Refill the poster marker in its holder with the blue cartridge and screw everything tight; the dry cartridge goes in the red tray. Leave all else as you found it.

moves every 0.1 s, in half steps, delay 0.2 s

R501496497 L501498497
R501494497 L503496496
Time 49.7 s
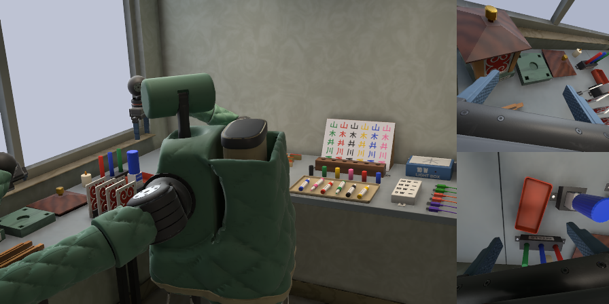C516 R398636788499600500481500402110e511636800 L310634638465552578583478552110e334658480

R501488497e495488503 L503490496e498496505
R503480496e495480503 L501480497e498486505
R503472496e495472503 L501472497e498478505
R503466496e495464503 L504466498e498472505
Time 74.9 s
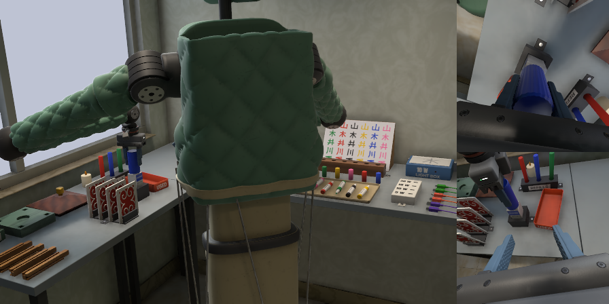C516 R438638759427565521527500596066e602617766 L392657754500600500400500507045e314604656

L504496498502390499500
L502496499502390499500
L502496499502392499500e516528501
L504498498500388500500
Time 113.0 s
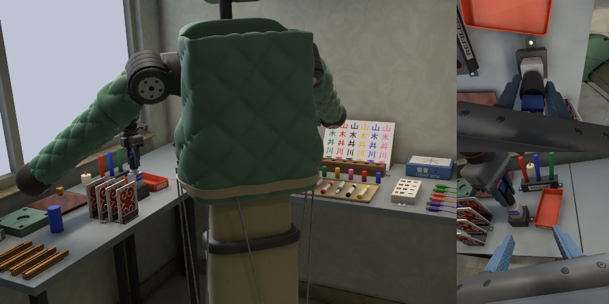C516 R438638759427565521527500596066e602617766 L392658754500600500569500428059e330633649

hold
hold
L502498499500524500500
L502498499500554500500
L502496499500582500500
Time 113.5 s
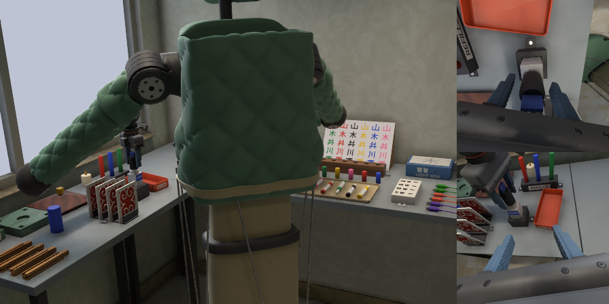C516 R438638759427565521527500596066e602617766 L392658754500600500568500427059e329633649

L502496499502600499500e470454516
L503496496502608499500
L501496497500612500500
L504496498500614500500
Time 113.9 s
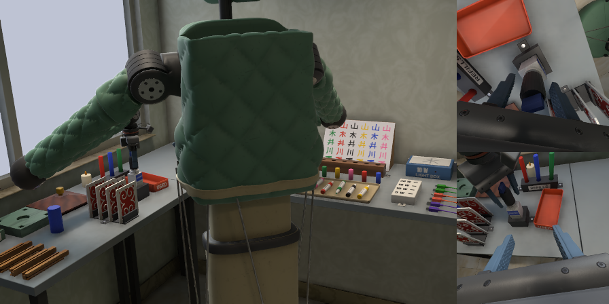C516 R438638760427565521527500596066e602617766 L392658755500600500512500401059e323623651

L504496498500612500500
L502496499500610500500
L502496499500608500500
L503498496500590500500
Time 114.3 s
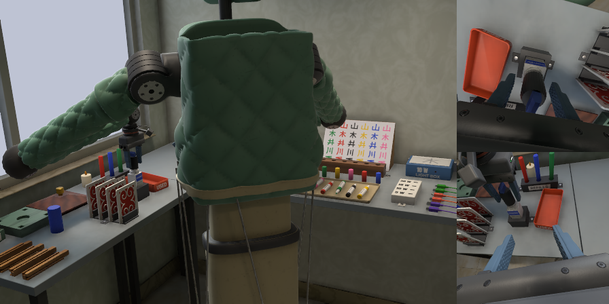C516 R438638760427565521527500596066e602617766 L392658754500600500436500423059e319616653

L503496496500564500460
L502496499500536500460
L502496499500516500460
L502498499500506500460
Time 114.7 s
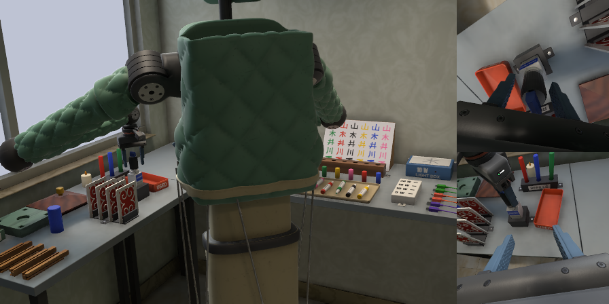C516 R438638759427565521527500596066e602617766 L392658754500600500404500472057e317612653

L504498498500502500490
L504498498500498500490
L504498498500498500490
hold
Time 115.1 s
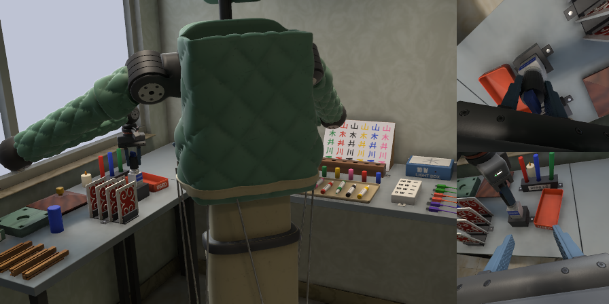C516 R438638759427565521527500596066e602617766 L392658755500600500403500476035e317612654

hold
hold
L504496498500476500500
L504496498500448500500
L501494497500420500500e512520503
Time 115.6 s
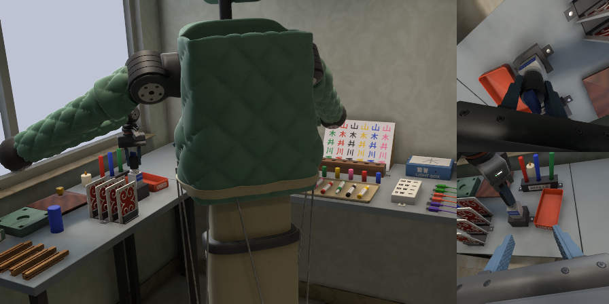C516 R438638759427565521527500596066e602617766 L392658755500600500404500474035e317612654

L501494497500398500500
L504494498500390500500
L504496498500388500500
L504496498500390500500
